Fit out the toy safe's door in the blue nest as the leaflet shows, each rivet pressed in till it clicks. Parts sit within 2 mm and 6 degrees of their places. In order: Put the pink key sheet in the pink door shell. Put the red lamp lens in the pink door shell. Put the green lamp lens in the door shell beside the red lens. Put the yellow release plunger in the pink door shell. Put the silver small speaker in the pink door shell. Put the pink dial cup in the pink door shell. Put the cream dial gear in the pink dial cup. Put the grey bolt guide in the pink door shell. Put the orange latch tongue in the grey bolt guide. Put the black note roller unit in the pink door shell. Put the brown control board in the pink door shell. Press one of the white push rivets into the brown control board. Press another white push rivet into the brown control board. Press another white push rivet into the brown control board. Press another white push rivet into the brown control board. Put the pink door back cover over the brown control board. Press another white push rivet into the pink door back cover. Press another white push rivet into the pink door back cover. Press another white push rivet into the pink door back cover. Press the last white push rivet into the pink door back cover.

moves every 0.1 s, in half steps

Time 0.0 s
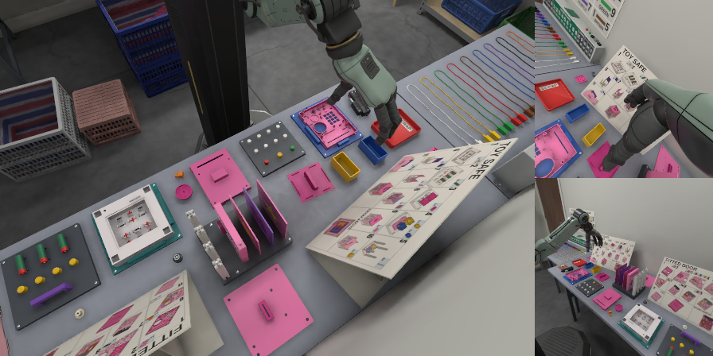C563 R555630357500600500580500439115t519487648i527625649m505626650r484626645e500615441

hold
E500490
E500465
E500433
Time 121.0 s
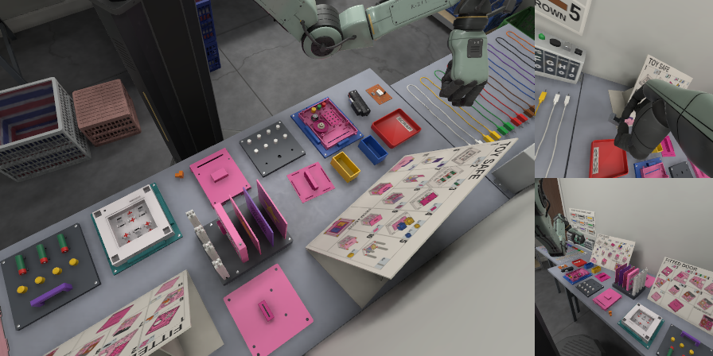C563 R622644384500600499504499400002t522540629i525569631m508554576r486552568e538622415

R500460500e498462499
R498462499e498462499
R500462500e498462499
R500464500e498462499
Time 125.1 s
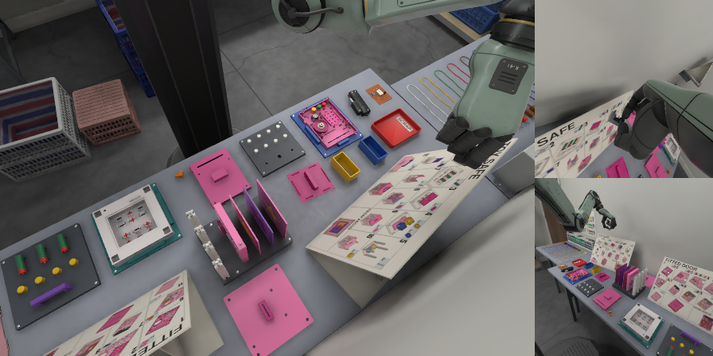C563 R580603316499600500459499409002t522540629i525569631m508554576r486552568e520579383

B494500436
B494500433
B494500433
B494500432
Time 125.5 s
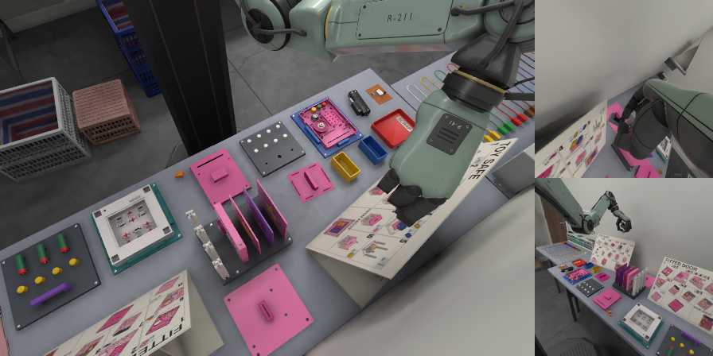C563 R552603293499600500441499419002t522540629i525569631m508554576r486552568e507579372

B494500431
B494500430
Rt502507498i501493496 B494500430
B494500431
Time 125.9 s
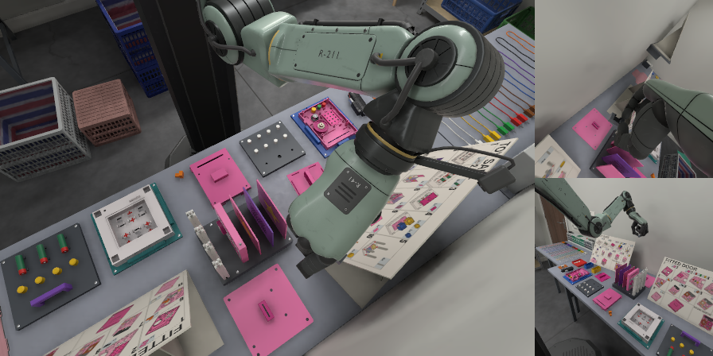C563 R519603276499600500425499434002t523540629i525569631m508554576r486552568e492579362

B494500432
B494500432
B494500433
B494500435
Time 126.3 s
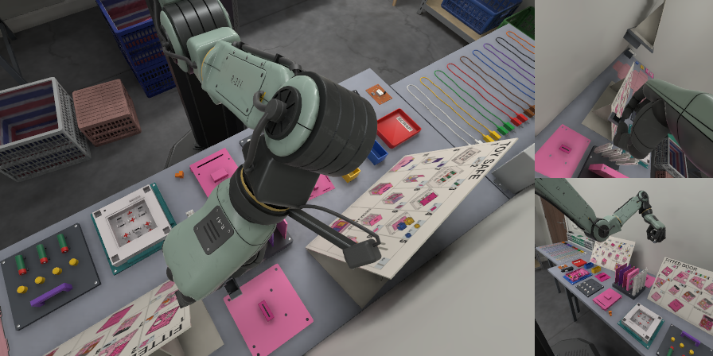C563 R484603266499600500413499451002t523540630i525569631m508554576r486552568e475579357

B494500437
B494500439
B494500441
B495500444
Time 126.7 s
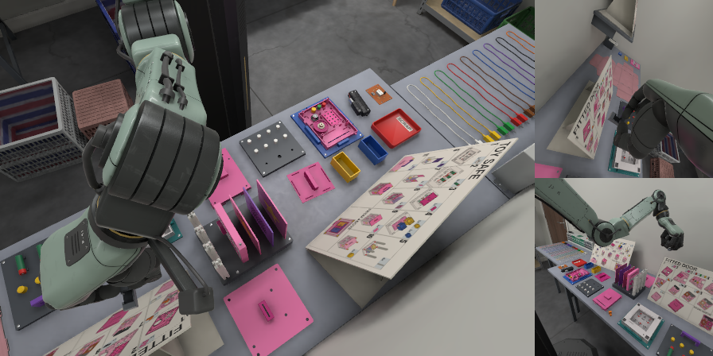C563 R451603264499600500405499468002t524540630i525569631m508554576r486552568e460579355

B495500447
B496500451
B496500454
B496500458
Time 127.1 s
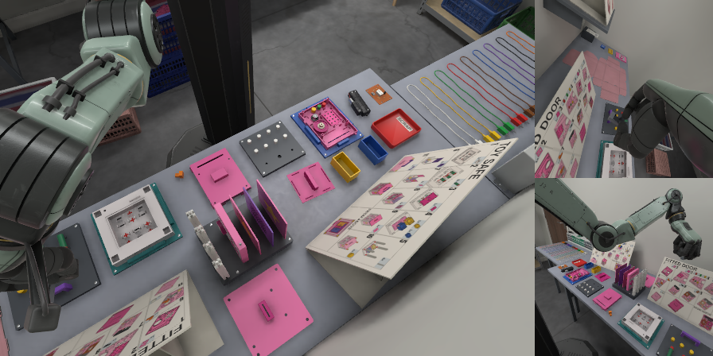C563 R425603267499600500402499482002t524540630i525569631m508554576r486552568e447579355

B496500462
B497500466
R502500501 B497500470
B497500474
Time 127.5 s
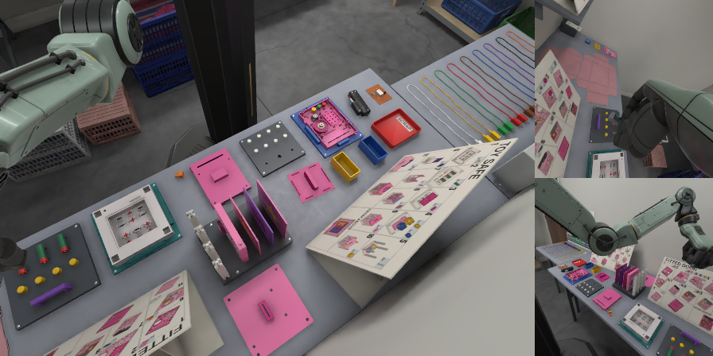C563 R408603271499600500400499493002t524540630i525569631m508554576r486552568e438579357

B498500479
R502498501 B499500484
R503498499 B499500488
B499500492
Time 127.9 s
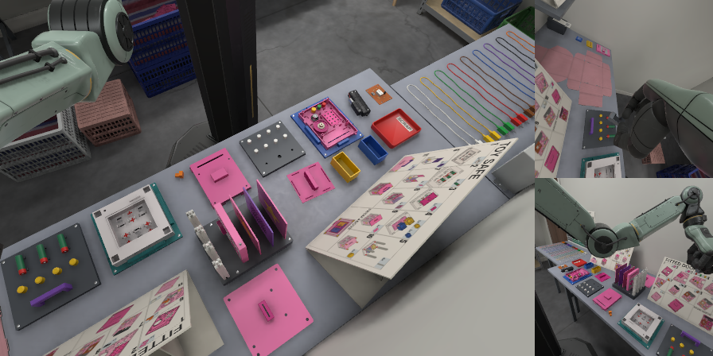C563 R401603274499600500400499497002t524540630i525569631m508554576r486552568e434579358

Rt500507496i501494497 B499500498
B496500506
B489500516
B481500526
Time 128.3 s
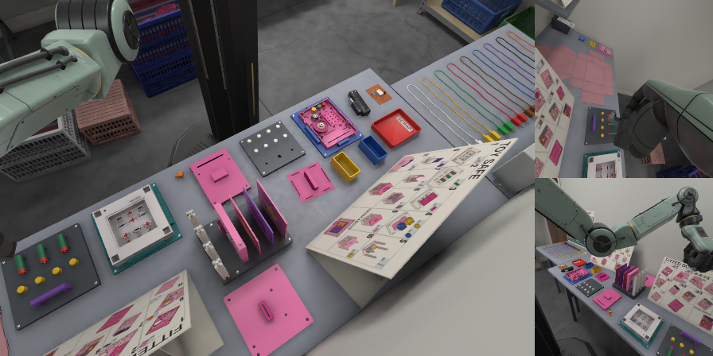C563 R407604275500600501400500494002t523540629i525569631m508554576r486552568e436579360

R507498504 B473499535
R509496505 B467499543
B462498549
B459498555
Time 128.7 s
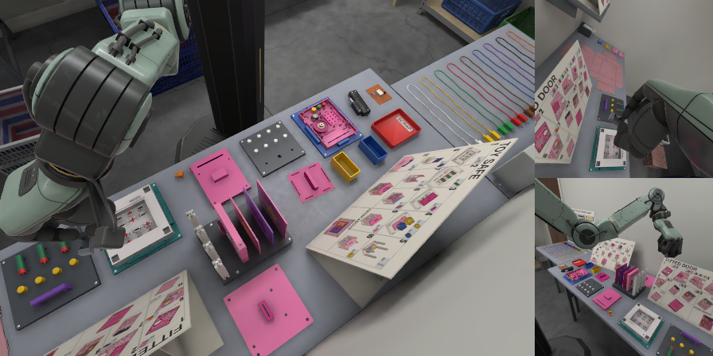C563 R443603284499600501402499480002t523540629i525569631m508554576r486552568e456579371

B457498558
R499500502 B456498559
B456498560
B457498558
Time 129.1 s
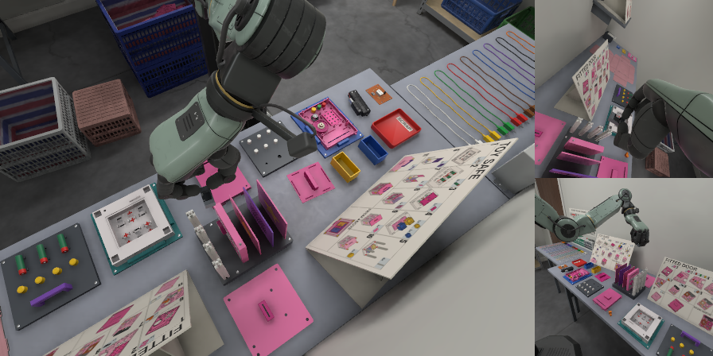C563 R483603303499600500407499462002t523540629i525569631m508554576r486552568e480579390

B460498554
B466498547
B472499538
B478499528
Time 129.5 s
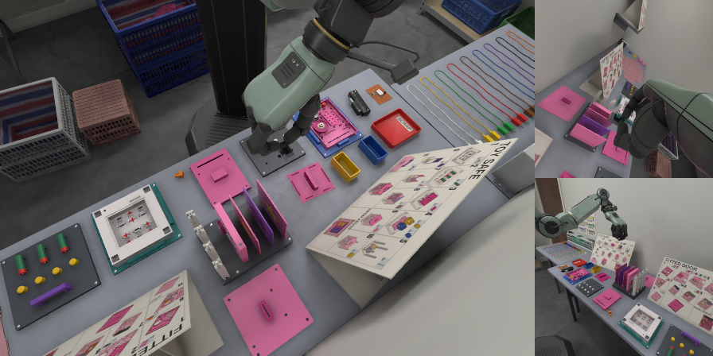C563 R510603321499600500413499450002t523540629i525569631m508554576r486552568e497579409

R494502494 B486499519
B494500509
R496502496
hold
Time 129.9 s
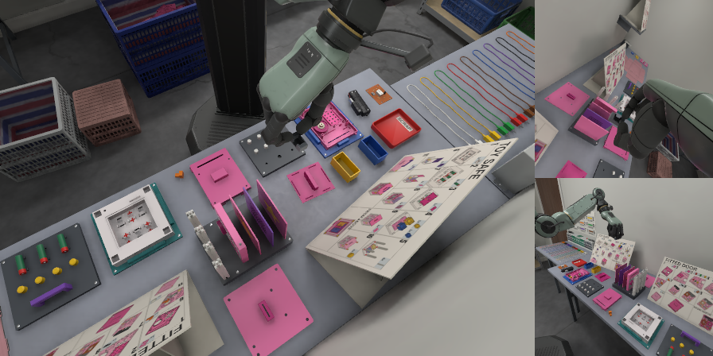C563 R513603324499600500415499448002t523540629i525569631m508554576r486552568e500579414

hold
hold
hold
hold
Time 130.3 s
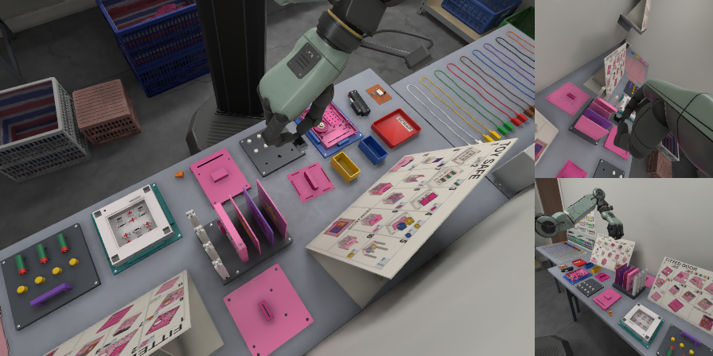C563 R514603325499600500415499448002t523540629i525569631m508554576r486552568e500579414

hold
hold
hold
R504512516
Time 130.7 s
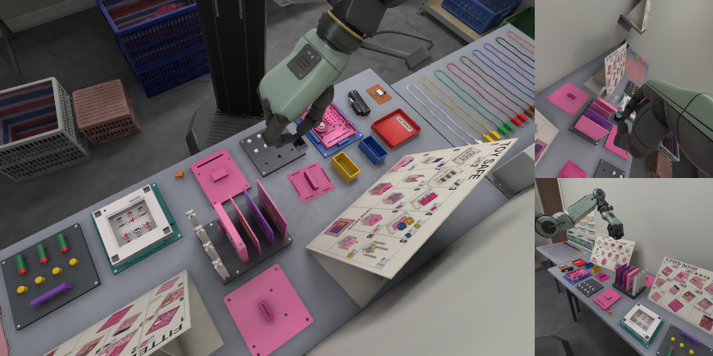C563 R514604325499600500415499448002t523540629i525569631m508554576r486552568e500579414

R509526530
R512542546500502500500
R516554559
R520564569500502500500
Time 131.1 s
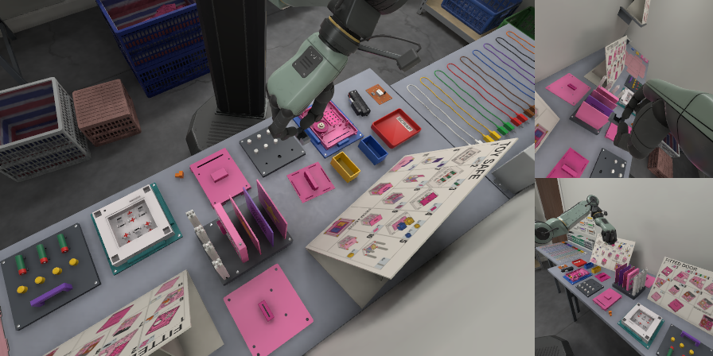C563 R517614336499600500414499449002t523540629i525569631m508554576r486552568e499586422

R521570576
R520572579500502500500
R522570577500504500500
R521570576
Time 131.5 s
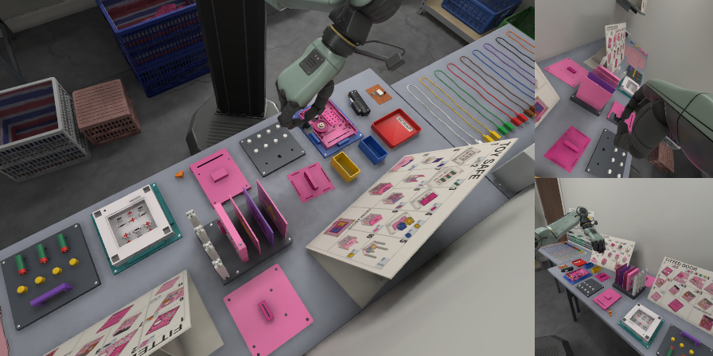C563 R522630353499600499413499451002t523540629i525569631m508554576r486552568e496595436

R521572576503502500500
R521572576
R521570576500502500500
R521570576500502500500
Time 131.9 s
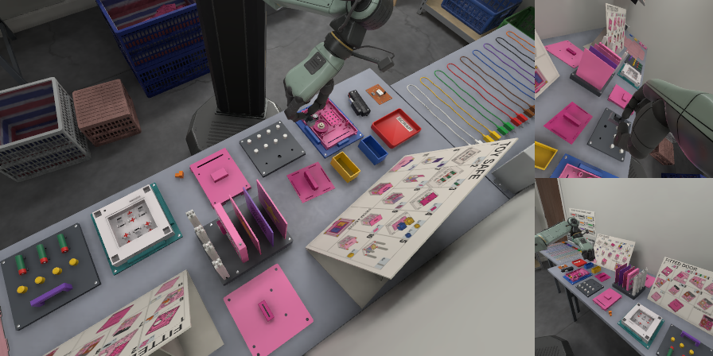C563 R527646370498600499412498452002t523540629i525569631m508554576r486552568e493600448

R522570577501502499500
R520572579501504499500
R521570576
R521570576503502500500
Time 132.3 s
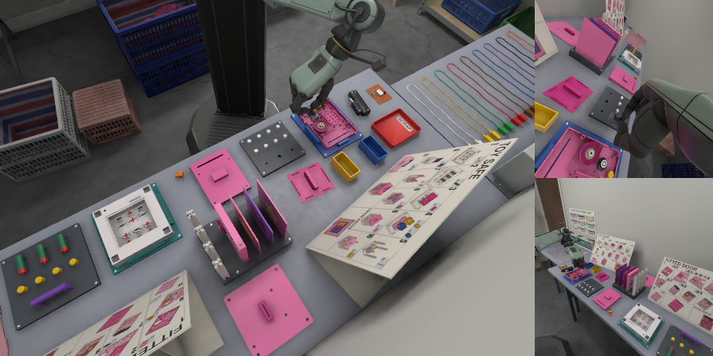C563 R533662388498600499411498454002t523540629i525569631m508554576r486552568e490603457

R521568573
R517562560501502499500
R511552544
R505538523
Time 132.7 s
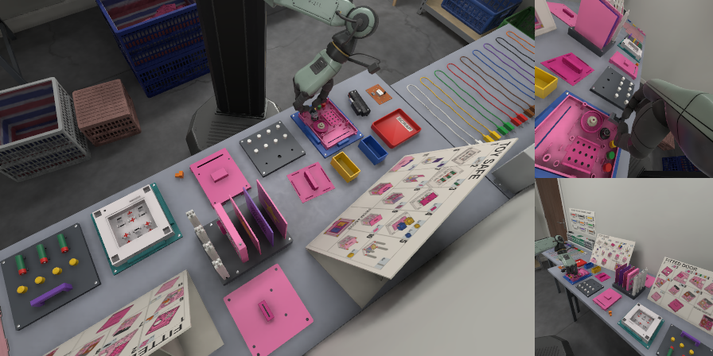C563 R536675400498600499411498455002t523540629i525569631m508554576r486552568e490604462

R501524507
R501510501
R500502500
hold
hold
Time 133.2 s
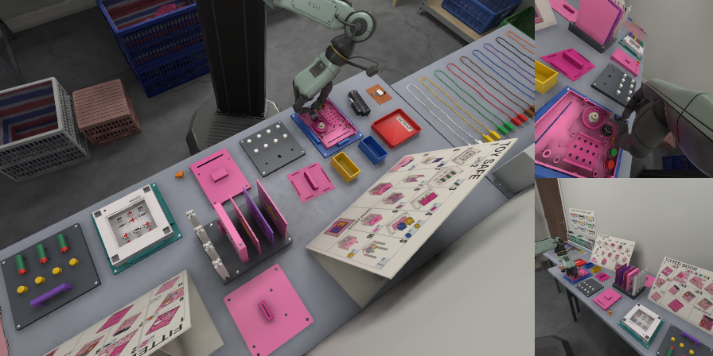C563 R536677400499600500411499455002t523540629i525569631m508554576r486552568e490604462

R496500498500498500500
R490502495499496499500
R487508495500494497500
R487512495500494497500
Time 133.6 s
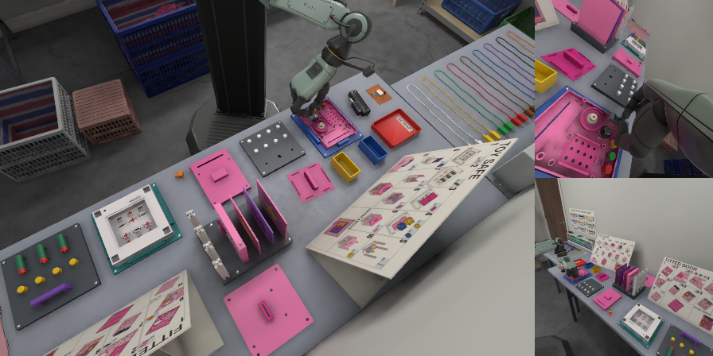C563 R534679399500600500413500452002t523540629i525569631m508554576r486552568e488605463

R492514497499496499500
R497518500t499507497
R500516500
R501510499
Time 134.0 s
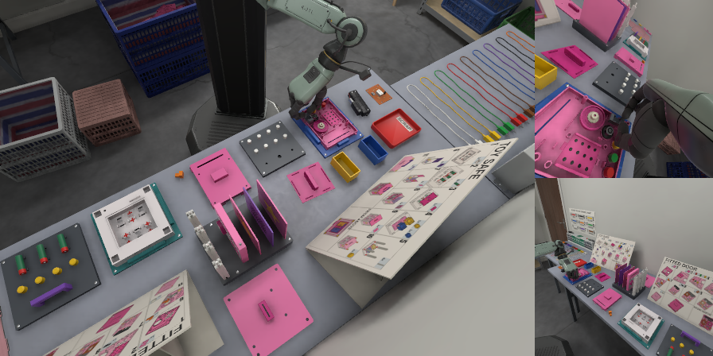C563 R534682399500600499413500451002t522540629i525569631m508554576r486552568e487605463

hold
hold
hold
R499500501499502499500
R499500501497504500500
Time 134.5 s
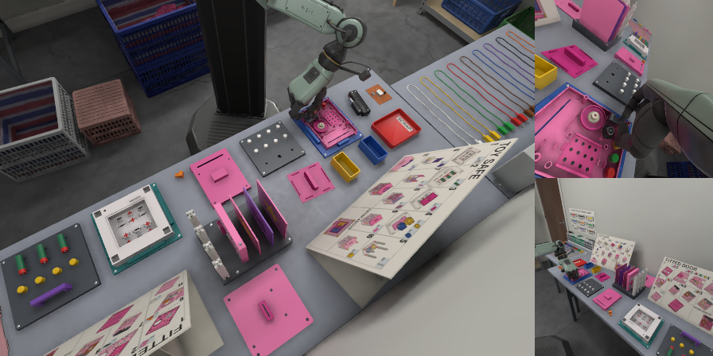C563 R534682399501600499413500451002t522540629i525569631m508554576r486552568e487605463

R500500500497504500500
R500500500497504500500
R499502501497506500500
R499502501496506498500
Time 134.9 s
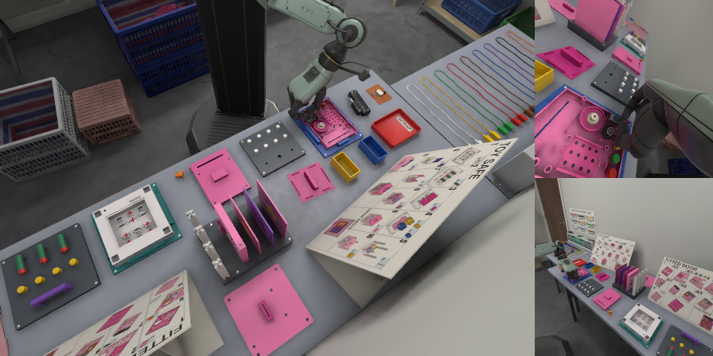C563 R533683399501600497411499455002t522540629i525569631m508554576r486552568e488605463

R500500500497506497500
R500502500499504499500
R500506500497502500500
R500508500
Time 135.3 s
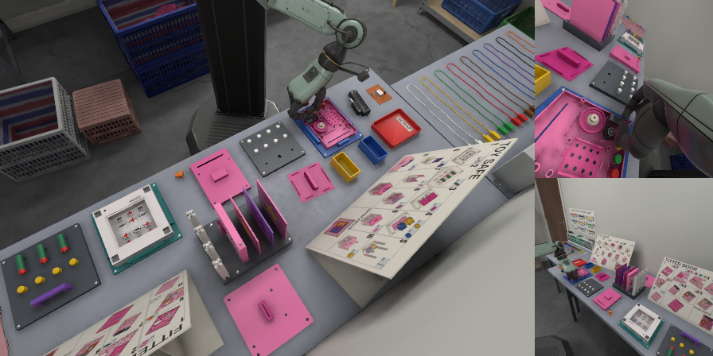C563 R533683399502600494410499457002t522540629i525569631m508554576r486552568e488605463

R500506500500502500500
R500506500
hold
hold
